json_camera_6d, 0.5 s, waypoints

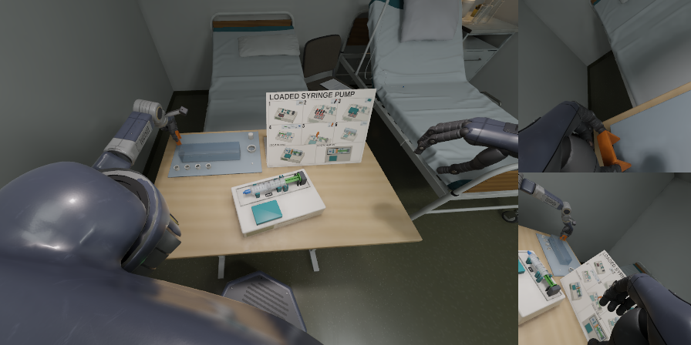R 388 -31 403, -23 35 91, -65 -75 12, 47, tips 15 16 124, 21 78 126, 4 77 125, -13 78 122, -28 80 109. L -380 -172 827, 0 58 81, 28 78 -56, 26, tips 15 -18 124, 16 -74 125, 6 -44 67, -9 -40 60, -21 -40 54. Base. Head 26 54. Camera 1495, 0 -58 -81
{"right": {"position": [0.388, -0.031, 0.403], "rotation": [-0.725, 0.559, -0.403, -0.648, -0.751, 0.125], "gripper": 0.047, "thumb": [0.015, 0.016, 0.124], "index": [0.021, 0.078, 0.126], "middle": [0.004, 0.077, 0.125], "ring": [-0.013, 0.078, 0.122], "little": [-0.028, 0.080, 0.109]}, "left": {"position": [-0.380, -0.172, 0.827], "rotation": [0.960, -0.228, 0.161, 0.280, 0.780, -0.559], "gripper": 0.026, "thumb": [0.015, -0.018, 0.124], "index": [0.016, -0.074, 0.125], "middle": [0.006, -0.044, 0.067], "ring": [-0.009, -0.040, 0.060], "little": [-0.021, -0.040, 0.054]}, "base": [0.000, 0.000, 0.000], "head": [0.458, 0.944]}

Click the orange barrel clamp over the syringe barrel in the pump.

{"right": {"position": [0.388, -0.031, 0.403], "rotation": [-0.725, 0.559, -0.403, -0.648, -0.751, 0.124], "gripper": 0.047, "thumb": [0.015, 0.016, 0.124], "index": [0.021, 0.078, 0.126], "middle": [0.004, 0.077, 0.125], "ring": [-0.012, 0.078, 0.122], "little": [-0.028, 0.079, 0.109]}, "left": {"position": [-0.326, -0.190, 0.737], "rotation": [0.992, 0.106, -0.075, -0.130, 0.802, -0.584], "gripper": 0.011, "thumb": [0.019, -0.057, 0.110], "index": [0.021, -0.036, 0.110], "middle": [0.006, -0.044, 0.063], "ring": [-0.010, -0.041, 0.057], "little": [-0.021, -0.041, 0.052]}, "base": [0.000, 0.000, 0.000], "head": [0.458, 0.944]}
